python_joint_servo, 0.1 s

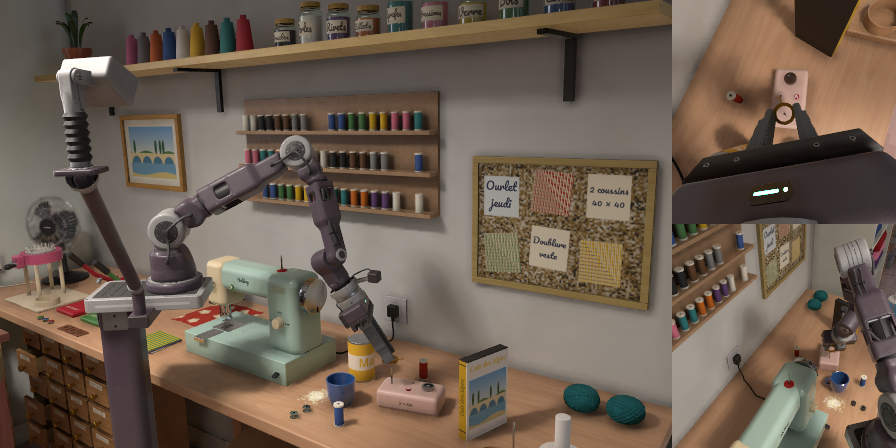R joints -2 58 -21 109 137 24 -132, 592 -65 121, 52 -7 -85, -13 -99 0, 32. Camera 461 -1348 681, 2 98 -20, 100 -3 -4
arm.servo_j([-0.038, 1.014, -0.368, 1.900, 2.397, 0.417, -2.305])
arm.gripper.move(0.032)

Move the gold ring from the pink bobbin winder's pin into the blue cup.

arm.servo_j([-0.091, 0.966, -0.464, 2.097, 2.443, 0.545, -2.355])
arm.gripper.move(0.022)
